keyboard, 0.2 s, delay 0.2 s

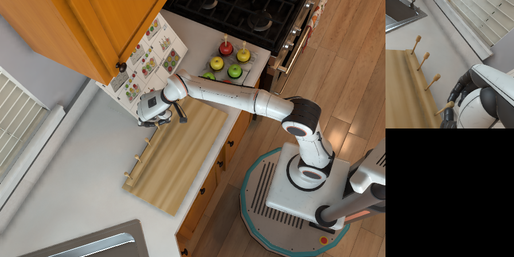R -258 1356 535, 0 100 -1, -99 0 -16, 0, tips 25 50 154, 26 79 156, 9 62 102, -14 57 91, -30 56 82. Base. Camera 1460, -8 93 35, 100 8 0

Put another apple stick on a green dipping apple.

> r15 thumb 0 2 1 index 0 -1 1 middle 0 0 -2 ring -1 0 -3 little 0 0 -1
